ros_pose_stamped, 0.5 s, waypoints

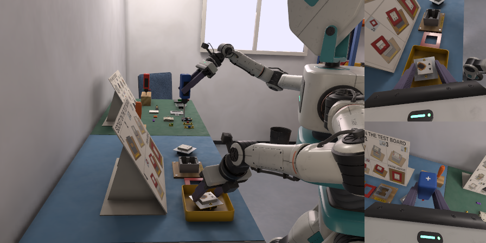R 630 -238 272, 61 41 -68, 56 -83 0, 42. L 381 230 43, 45 -47 -76, -72 -70 0, 66. Base. Camera 190 1054 507, 31 -91 -27, -94 -33 4
right_pose: {position: {x: 0.6303, y: -0.2385, z: 0.2719}, orientation: {x: -0.875, y: -0.269, z: -0.384, w: 0.118}}
right_gripper: {position: 0.0417}
left_pose: {position: {x: 0.3805, y: 0.2301, z: 0.0429}, orientation: {x: 0.864, y: -0.366, z: 0.317, w: 0.135}}
left_gripper: {position: 0.0659}
base: {forward: 0.0000, left: 0.0000, turn_left: 0.000}

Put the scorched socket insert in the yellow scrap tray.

right_pose: {position: {x: 0.6295, y: -0.2377, z: 0.2726}, orientation: {x: -0.875, y: -0.269, z: -0.385, w: 0.118}}
right_gripper: {position: 0.0318}
left_pose: {position: {x: 0.3999, y: 0.2051, z: 0.0829}, orientation: {x: 0.865, y: -0.366, z: 0.316, w: 0.135}}
left_gripper: {position: 0.0660}
base: {forward: 0.0000, left: -0.0001, turn_left: 0.000}
